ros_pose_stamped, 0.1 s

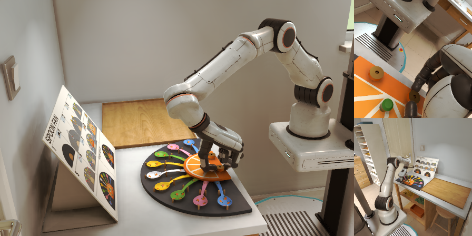R 493 300 27, 1 -1 -100, -99 -13 -1, 10, tips 24 44 154, 25 86 157, 9 64 89, -14 60 80, -31 59 72. Base. Camera 732 1252 627, -10 -91 -39, -99 12 -2
pose: {position: {x: 0.4934, y: 0.3002, z: 0.0268}, orientation: {x: 0.753, y: -0.658, z: 0.008, w: 0.001}}
gripper: {position: 0.0097}
thumb: {thumb_x: 0.0237, thumb_y: 0.0440, thumb_z: 0.1544}
index: {index_x: 0.0254, index_y: 0.0859, index_z: 0.1566}
middle: {middle_x: 0.0087, middle_y: 0.0641, middle_z: 0.0890}
ring: {ring_x: -0.0141, ring_y: 0.0599, ring_z: 0.0799}
little: {little_x: -0.0312, little_y: 0.0594, little_z: 0.0724}
base: {forward: 0.0000, left: 0.0000, turn_left: 0.000}

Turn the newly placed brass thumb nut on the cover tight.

pose: {position: {x: 0.4929, y: 0.2996, z: 0.0260}, orientation: {x: 0.870, y: -0.493, z: 0.006, w: -0.002}}
gripper: {position: 0.0123}
thumb: {thumb_x: 0.0237, thumb_y: 0.0421, thumb_z: 0.1543}
index: {index_x: 0.0253, index_y: 0.0881, index_z: 0.1565}
middle: {middle_x: 0.0088, middle_y: 0.0635, middle_z: 0.0894}
ring: {ring_x: -0.0143, ring_y: 0.0595, ring_z: 0.0797}
little: {little_x: -0.0307, little_y: 0.0593, little_z: 0.0724}
